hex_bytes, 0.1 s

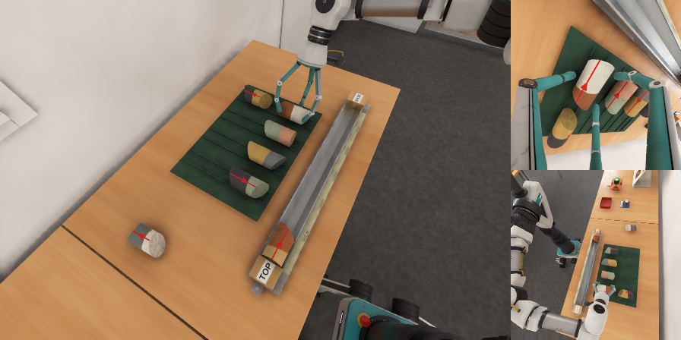R 121 549 539, -21 91 -35, -47 -41 -78, 85, tips 0 -52 199, 41 24 199, -41 24 199. Base. Camera 584, -1 86 51, 100 1 0

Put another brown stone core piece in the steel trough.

8017FC805800800800849800800800800800800800800800800800800
